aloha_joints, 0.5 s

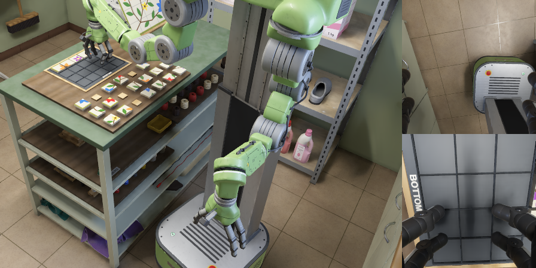R joints 89 13 38 59 126 141 116, 89 -696 67, 0 -2 -100, 19 -98 2, 52, tips 18 -34 146, 18 34 146, -18 34 146, -18 -34 146. L joints 14 -37 62 88 61 -149 137, 370 271 50, 0 0 -100, 0 -100 0, 126, tips 18 74 147, 18 -74 147, -18 -74 147, -18 74 147. Torso joints 750. Base. Camera 967 660 1034, -58 -48 -66, -69 72 8
[0.253, -0.639, 1.079, 1.536, 1.066, -2.605, 2.385, 1.00, 0.018, 0.074, 0.147, 0.018, -0.074, 0.147, -0.018, -0.074, 0.147, -0.018, 0.074, 0.147, 1.554, 0.234, 0.662, 1.036, 2.192, 2.454, 2.017, 0.41, 0.018, -0.034, 0.146, 0.018, 0.034, 0.146, -0.018, 0.034, 0.146, -0.018, -0.034, 0.146, 0.750, 0.000, 0.000, 0.000]

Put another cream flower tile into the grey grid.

[0.250, -0.606, 1.015, 1.570, 1.073, -2.612, 2.394, 1.00, 0.018, 0.074, 0.147, 0.018, -0.074, 0.147, -0.018, -0.074, 0.147, -0.018, 0.074, 0.147, 1.544, -0.377, 1.015, 1.362, 2.038, 2.646, 1.874, 0.41, 0.018, -0.034, 0.146, 0.018, 0.033, 0.146, -0.018, 0.034, 0.146, -0.018, -0.034, 0.146, 0.756, 0.000, 0.000, 0.001]
